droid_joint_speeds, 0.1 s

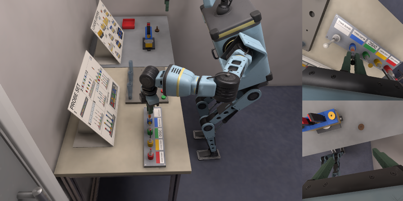R joints 24 110 19 113 115 -96 28, 380 -441 217, 0 0 -100, 0 -100 0, 110. L joints 142 66 -117 90 -80 86 43, 510 456 94, 0 0 -100, -36 93 0, 11. Torso joints 404. Base. Camera 516 1237 935, -1 -71 -70, -100 2 0

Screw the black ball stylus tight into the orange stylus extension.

[0.01, -0.01, -0.01, 0.00, -0.01, 0.00, 0.00, 0.00, -0.15, 0.04, 0.21, 0.00, -0.06, 0.07, -2.17, 1.00, 0.001, 0.000, 0.000, 0.00]
